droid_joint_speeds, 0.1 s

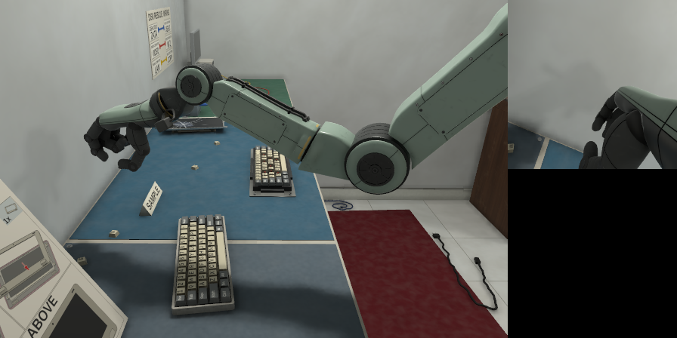R joints 23 32 81 7 -57 -7, 803 -243 174, 33 -11 -94, 90 -27 34, 10, tips 22 36 129, 23 78 131, 8 52 89, -13 49 80. Torso joints 705. Base. Camera 548 537 505, -4 -91 -41, -100 5 0

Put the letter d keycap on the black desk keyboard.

[0.00, -0.04, 0.00, 0.01, 0.04, -0.01, 0.91, 0.000, 0.000, 0.000, 0.000, 0.000, 0.000, 0.000, 0.000, 0.000, 0.000, 0.000, 0.000, -0.006, 0.000, 0.000, 0.00]
